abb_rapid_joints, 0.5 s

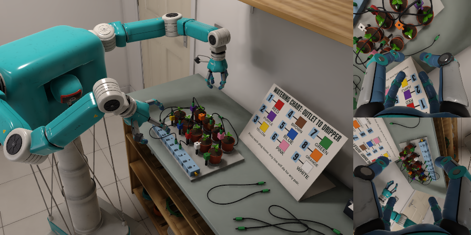R joints 75 26 -27 74 81 -90 -126, 562 -37 388, 13 63 -76, -99 6 -12, 100, tips 0 -57 124, 57 0 123, 0 57 123, -57 0 123. L joints 69 74 -58 79 91 -95 -5, 507 464 272, 1 1 -100, -91 41 -1, 40, tips 0 27 123, 26 0 123, 0 -27 123, -26 0 123. Torso joints 528. Base. Camera 1094 -652 1003, -47 66 -59, 81 58 0
T_ROB_R: MoveAbsJ [74.8,26.1,-26.8,73.5,81.4,-90.2,-126.3], vmax, fine, tool0;
T_ROB_R: g_MoveTo 100.1;
T_ROB_R: Set_thumb [0.0,-57.0,123.5];
T_ROB_R: Set_index [56.6,0.0,123.4];
T_ROB_R: Set_middle [0.0,56.6,123.4];
T_ROB_R: Set_ring [-56.6,0.0,123.4];
T_ROB_L: MoveAbsJ [68.7,74.3,-57.9,79.2,91.5,-94.7,-4.6], vmax, fine, tool0;
T_ROB_L: g_MoveTo 40.0;
T_ROB_L: Set_thumb [0.0,26.7,123.1];
T_ROB_L: Set_index [26.4,0.0,123.0];
T_ROB_L: Set_middle [0.0,-26.7,123.0];
T_ROB_L: Set_ring [-26.1,0.0,122.8];
Set_torso [527.5];
Set_base [0.0,0.0,0.0];

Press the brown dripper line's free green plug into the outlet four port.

T_ROB_R: MoveAbsJ [74.9,26.1,-26.8,73.4,81.4,-90.2,-126.3], vmax, fine, tool0;
T_ROB_R: g_MoveTo 100.7;
T_ROB_R: Set_thumb [0.0,-57.1,123.5];
T_ROB_R: Set_index [56.9,0.0,123.4];
T_ROB_R: Set_middle [0.0,56.9,123.4];
T_ROB_R: Set_ring [-56.9,0.0,123.4];
T_ROB_L: MoveAbsJ [58.0,76.7,-56.4,62.5,93.2,-87.6,-52.2], vmax, fine, tool0;
T_ROB_L: g_MoveTo 40.6;
T_ROB_L: Set_thumb [0.0,27.0,123.0];
T_ROB_L: Set_index [26.8,0.0,123.1];
T_ROB_L: Set_middle [0.0,-27.1,123.1];
T_ROB_L: Set_ring [-26.5,0.0,122.9];
Set_base [0.1,0.1,0.0];
